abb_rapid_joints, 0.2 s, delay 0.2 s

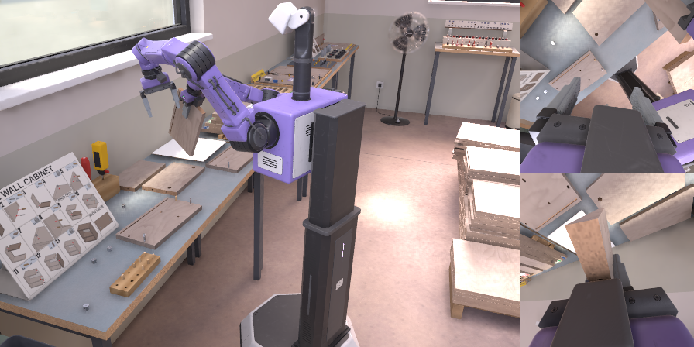R joints 81 -6 120 74 -18 144 4, 570 71 1085, 49 -11 -86, 5 99 -11, 22. L joints 168 29 14 94 12 -102 17, 459 277 1171, -10 -19 -98, -45 -87 21, 94. Torso joints 740. Base. Camera -860 1262 1663, 59 -69 -42, -75 -66 1
T_ROB_R: MoveAbsJ [81.3,-6.2,119.7,73.9,-18.0,144.0,4.2], vmax, fine, tool0;
T_ROB_R: g_MoveTo 22.3;
T_ROB_L: MoveAbsJ [168.1,29.2,13.7,94.0,12.4,-102.1,16.9], vmax, fine, tool0;
T_ROB_L: g_MoveTo 94.0;
Set_torso [739.6];
Set_base [0.0,0.0,0.0];

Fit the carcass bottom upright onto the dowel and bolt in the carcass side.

T_ROB_R: MoveAbsJ [84.9,-1.1,118.2,77.4,-1.5,153.5,12.8], vmax, fine, tool0;
T_ROB_R: g_MoveTo 0.0;
T_ROB_L: MoveAbsJ [168.3,29.3,13.7,94.2,12.4,-102.1,16.9], vmax, fine, tool0;
